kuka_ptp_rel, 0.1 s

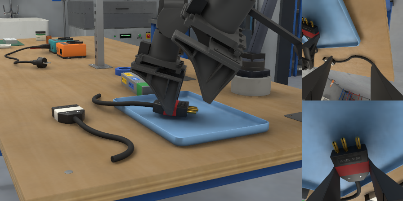R joints 58 47 59 75 104 97, 304 100 24, 20 -14 -97, 62 78 2, 54. L joints -11 2 107 62 58 -44, 354 292 110, 23 -50 -84, 62 74 -27, 75. Camera 747 798 243, -48 -84 -24, -87 49 0

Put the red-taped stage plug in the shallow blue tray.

R: PTP_REL {A1 0.01, A2 0.02, A3 0.25, A4 -0.35, A5 0.00, A6 0.00}
R: GRIP(44.3)
